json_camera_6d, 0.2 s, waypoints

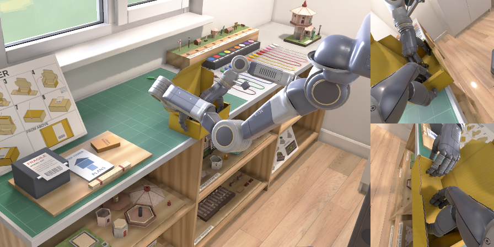R 96 -23 1635, -7 86 51, -92 14 -36, 50, tips 16 13 125, 21 78 125, 4 78 125, -12 79 122, -28 81 109. L 6 16 1524, 0 83 56, -61 44 -66, 10, tips 16 -41 121, 20 -66 125, 4 -66 124, -12 -66 121, -28 -65 109. Base. Camera 1572, 6 -86 -50
{"right": {"position": [0.096, -0.023, 1.635], "rotation": [0.380, 0.498, -0.779, -0.922, 0.142, -0.360], "gripper": 0.050, "thumb": [0.016, 0.013, 0.125], "index": [0.021, 0.078, 0.125], "middle": [0.004, 0.078, 0.125], "ring": [-0.012, 0.079, 0.122], "little": [-0.028, 0.081, 0.109]}, "left": {"position": [0.006, 0.016, 1.524], "rotation": [0.791, 0.346, -0.505, -0.612, 0.443, -0.655], "gripper": 0.010, "thumb": [0.016, -0.041, 0.121], "index": [0.020, -0.066, 0.125], "middle": [0.004, -0.066, 0.124], "ring": [-0.012, -0.066, 0.121], "little": [-0.028, -0.065, 0.109]}, "base": [0.000, 0.000, 0.000]}

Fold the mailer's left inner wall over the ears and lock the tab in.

{"right": {"position": [0.097, -0.007, 1.640], "rotation": [0.379, 0.492, -0.784, -0.923, 0.140, -0.358], "gripper": 0.033, "thumb": [0.019, 0.027, 0.124], "index": [0.021, 0.074, 0.125], "middle": [0.004, 0.078, 0.125], "ring": [-0.012, 0.079, 0.122], "little": [-0.027, 0.080, 0.109]}, "left": {"position": [0.005, 0.011, 1.521], "rotation": [0.790, 0.348, -0.504, -0.612, 0.483, -0.626], "gripper": 0.000, "thumb": [0.020, -0.067, 0.107], "index": [0.021, -0.044, 0.117], "middle": [0.004, -0.056, 0.121], "ring": [-0.012, -0.062, 0.120], "little": [-0.028, -0.063, 0.109]}, "base": [0.000, 0.000, 0.000]}
